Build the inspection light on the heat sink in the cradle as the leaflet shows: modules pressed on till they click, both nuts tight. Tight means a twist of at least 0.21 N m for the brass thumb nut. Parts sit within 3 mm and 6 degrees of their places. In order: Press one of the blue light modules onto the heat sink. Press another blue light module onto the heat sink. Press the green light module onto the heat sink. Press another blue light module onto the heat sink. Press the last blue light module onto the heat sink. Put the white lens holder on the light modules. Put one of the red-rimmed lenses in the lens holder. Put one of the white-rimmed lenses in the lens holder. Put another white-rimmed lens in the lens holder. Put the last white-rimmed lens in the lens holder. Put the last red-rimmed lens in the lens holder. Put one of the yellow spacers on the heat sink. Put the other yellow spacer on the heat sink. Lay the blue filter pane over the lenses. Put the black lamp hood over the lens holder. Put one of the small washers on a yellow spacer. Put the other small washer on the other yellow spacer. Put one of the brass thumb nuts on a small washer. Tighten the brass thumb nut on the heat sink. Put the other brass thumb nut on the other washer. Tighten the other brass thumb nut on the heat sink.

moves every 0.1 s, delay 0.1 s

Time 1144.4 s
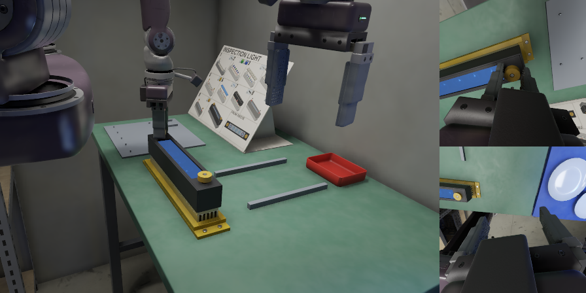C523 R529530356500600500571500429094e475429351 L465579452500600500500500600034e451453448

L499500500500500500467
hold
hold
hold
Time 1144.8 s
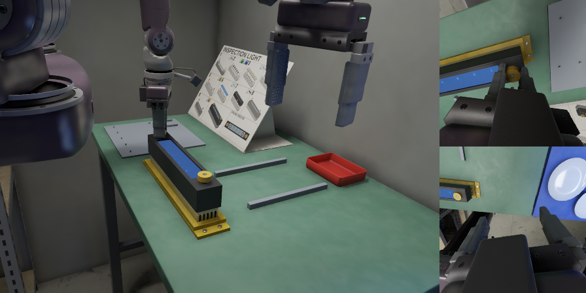C523 R529530356500600500571500429094e475429351 L465579452500600500498500600027e451453448

hold
hold
L499500500500523500500
L499500500500546500500
L499500500500556500500
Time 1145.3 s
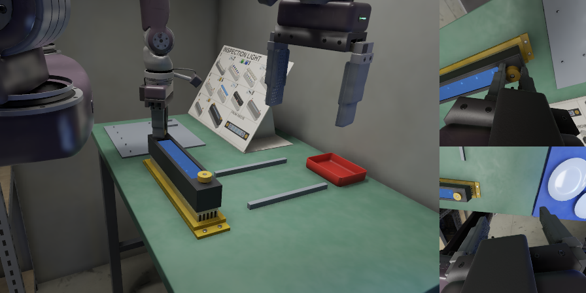C523 R529530356500600500571500429094e476429351 L465579452500600500519500598027e451453448

L499500500500557500500
L499500500500557500500
L499500500500557499500
L499500500500557499500
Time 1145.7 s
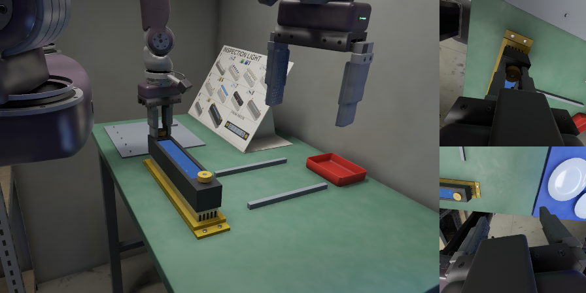C523 R529530356500600500571500429094e476429351 L465579452500600500585500553027e451453448

L499500500500557500500
L499500500500557500500
L499500500500557500500
L499500500500557500500
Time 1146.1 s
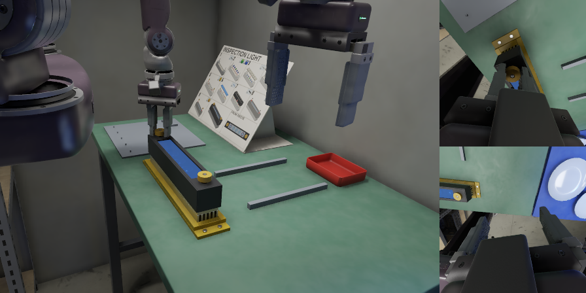C523 R529530356500600500571500429094e475429351 L465579452500600500596500474027e451453448

L499500500500556500500
L499500500500556500500e502500502
L499500500500557500500
L499500500500557500500e501501501
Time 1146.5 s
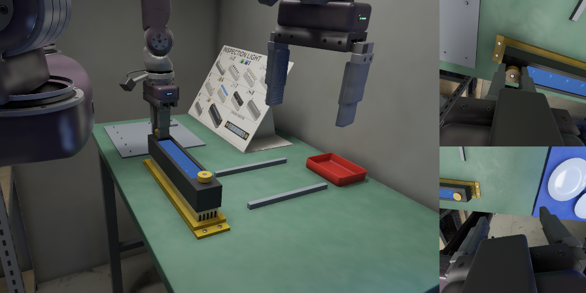C523 R529530356500600500571500429094e475429351 L465579452500600500547500412027e453452448

L499500500500557500500
L499500500500557500500
L499500501500557500500
L499500501500557501500
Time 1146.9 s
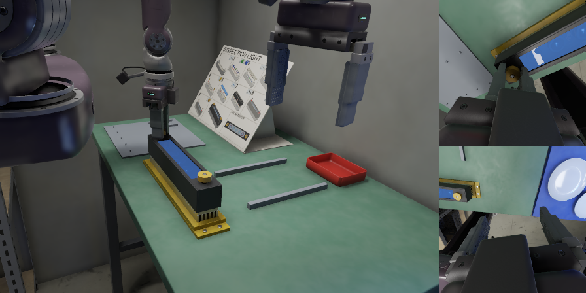C523 R529530356500600500571500429094e475429351 L465579452500600500467500406027e454452449

L499500501500557501500
L499500502500557500500
L499500502500558500500
L500500502501558500500
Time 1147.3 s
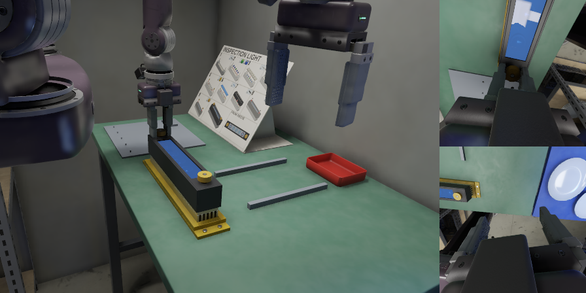C523 R529530356500600500571500429094e475429351 L464579452500600499408500460027e456452450

L500499501501557500500
L500499501501557500500
L500499501500558500500
L499499500500558500500
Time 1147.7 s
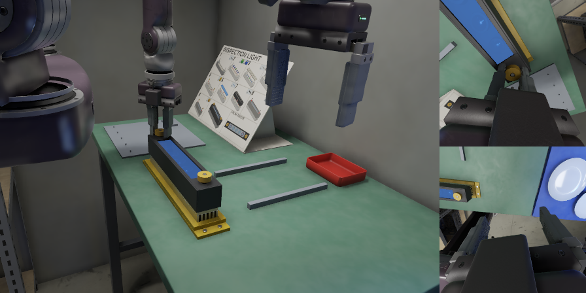C523 R529530356500600500571500429094e475429351 L465579452500600500408500539028e456452449

L499499500501554500500
L498500500501535500500
hold
hold
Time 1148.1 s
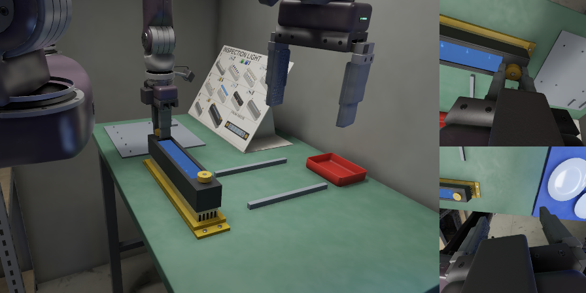C523 R529530356500600500571501429094e475429351 L465579452500600500447500585027e455452449

hold
L497499501500501501514
hold
L498500501
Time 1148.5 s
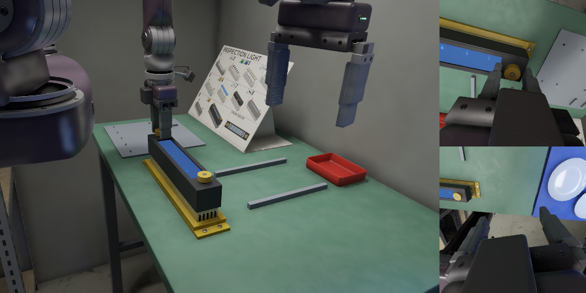C523 R529530356500600500571500429094e475429351 L465579452500600500448500586040e455452449

hold
hold
hold
L499491500
L499485500
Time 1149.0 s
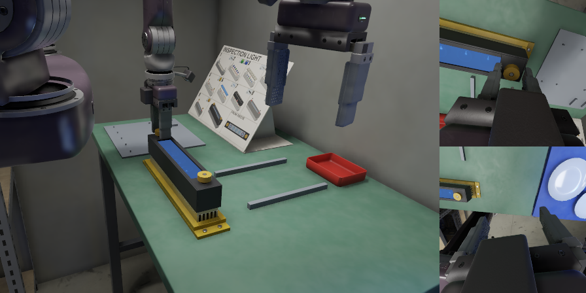C523 R529530356500600500571500429094e475429351 L465579452500600500448500586040e456452449

L498488499
hold
hold
hold
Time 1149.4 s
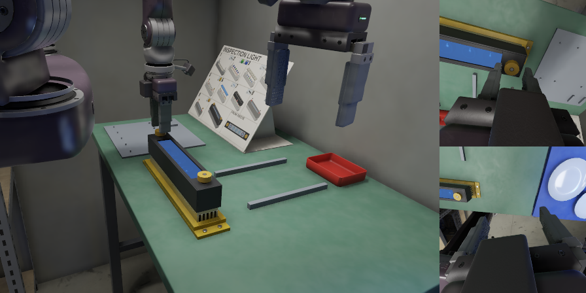C523 R529530356500600500571500429094e475429351 L465575452500600500448500586040e456448449

hold
L498499499499500500500
hold
hold
L498500499
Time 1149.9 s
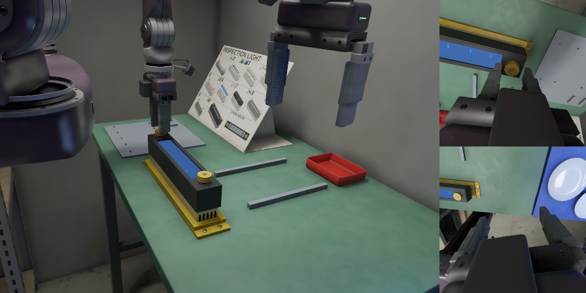C523 R529530356500600500571500429094e475429351 L464575452500600499448500586040e456448449

hold
hold
L499500499499500500500
Le496501499
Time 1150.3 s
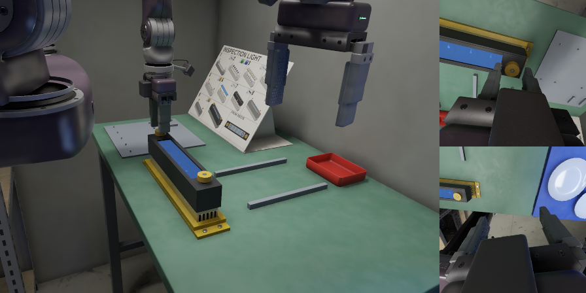C523 R529530356500600500571500429094e475429351 L464575451499600499448500586040e456448449

L499499500e491502498
Le485502495
Le479504493
Re500499500 L499491500500500500540e469498490
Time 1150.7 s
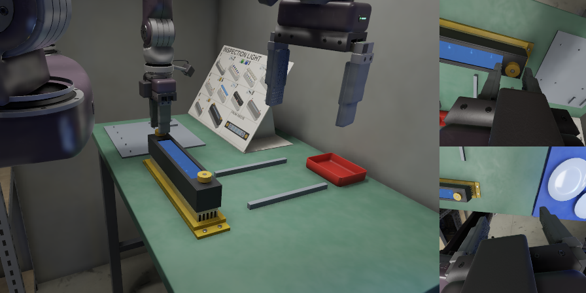C523 R529530356500600500571500429094e475429351 L464575451499600498448501586040e456448449

Re501499500 L498471500500500500540e454483486
L495451498499500501540
L491436490496500501524
L488437485
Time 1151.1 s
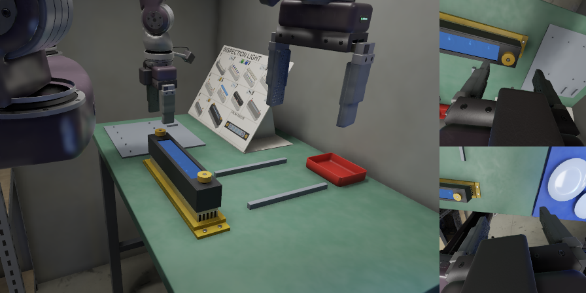C523 R529530356500600500571501429094e475429351 L464565454500600503448497585093e446442446

L485453491
L483470496
L485484497
L488494498
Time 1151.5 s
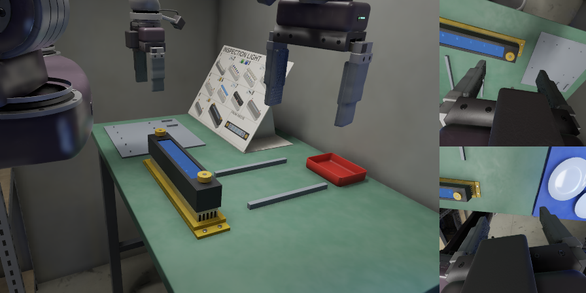C523 R529530356500600500571501429094e476429351 L459546450501600501448500586094e424430440

L493498499
hold
hold
hold
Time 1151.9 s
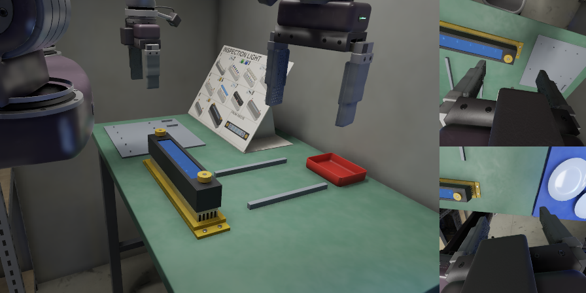C523 R529530356500600500571500429094e476429351 L457546450500600500448500585094e421428439

hold
hold
hold
hold
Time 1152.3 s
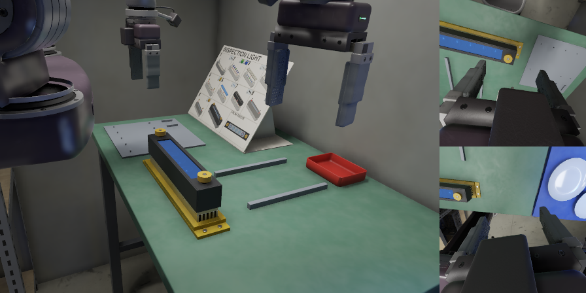C523 R529530356500600500571500429094e476429351 L457546450500600500448500585094e421428439

hold
hold
hold
hold
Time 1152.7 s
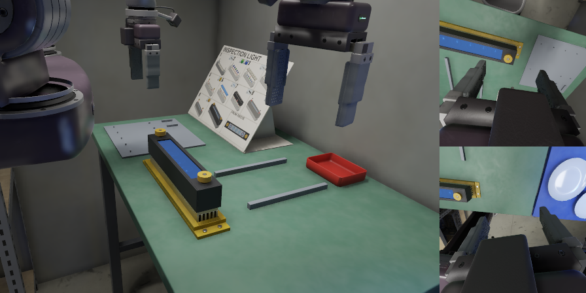C523 R529530356500600500571500429094e476429351 L457546450500600500448500585094e421428439

done
